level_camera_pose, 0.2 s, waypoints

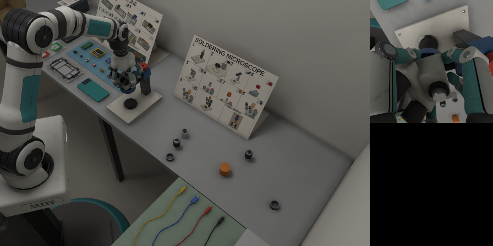R -231 998 1019, 3 100 0, 92 -3 -38, 61, tips 0 -40 144, 33 -9 145, 21 27 145, -24 32 144, -41 -13 146. Base. Camera 1930, 1 79 62, 100 -2 0
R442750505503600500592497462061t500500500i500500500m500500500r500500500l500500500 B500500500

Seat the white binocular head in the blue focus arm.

R442750504503600500592497462046t500520492i470491487m472489487r516474489l539513479
